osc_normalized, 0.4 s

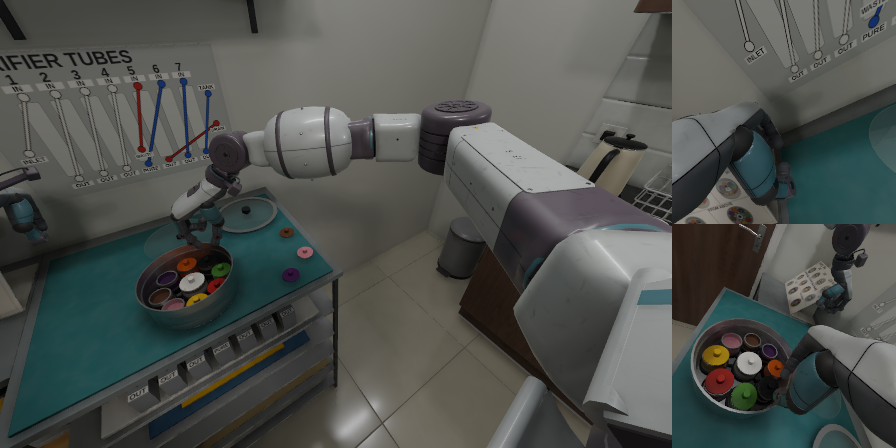R 792 -117 972, 1 2 -100, 45 89 3, 8, tips 22 37 153, 23 78 155, 9 52 90. L 1033 187 998, 0 -1 -100, -100 -7 0, 15, tips 24 -33 133, 26 -83 135, 8 -54 93. Base. Camera 197 -55 1419, 60 -50 -62, -64 -77 0

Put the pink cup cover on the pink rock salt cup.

[-0.235, -0.514, -0.011, -0.005, 0.013, -0.184, 0.87, -0.007, 0.006, 0.000, 0.000, 0.000, 0.000, -0.003, 0.008, 0.015, 0.000, 0.000, 0.000, 0.000, 0.000, 0.000, 0.74, 0.000, 0.000, 0.000, 0.000, 0.000, 0.000, 0.000, 0.000, 0.000, 0.000, 0.000, 0.000]
